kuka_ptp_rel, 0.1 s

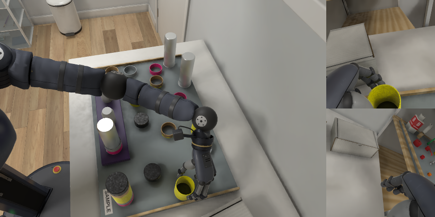R joints 90 57 -68 130 69 -95 68, 465 -197 253, 0 0 -100, 100 0 0, 96, tips 15 -12 123, 21 106 124, 4 106 125, -13 107 122, -28 104 102. L joints 65 21 -48 49 92 -77 -26, 648 104 79, -36 -31 -88, -65 76 0, 54, tips 15 -13 125, 24 -82 125, 6 -82 125, -10 -40 64, -21 -40 57. Torso joints 624. Base. Camera 604 -95 772, -11 56 -83, 98 22 2

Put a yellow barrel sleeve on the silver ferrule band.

L: PTP_REL {A1 0.16, A2 0.21, A3 0.07, A4 0.61, A5 -0.02, A6 -0.23, A7 0.56}
L: GRIP(38.7)
L: SET_thumb({thumb_x -0.9, thumb_y -0.8, thumb_z -0.8})
L: SET_index({index_x 0.1, index_y 0.9, index_z -0.3})
L: SET_middle({middle_x 0.0, middle_y 1.4, middle_z 0.0})
L: SET_ring({ring_x 0.0, ring_y 0.1, ring_z -1.1})
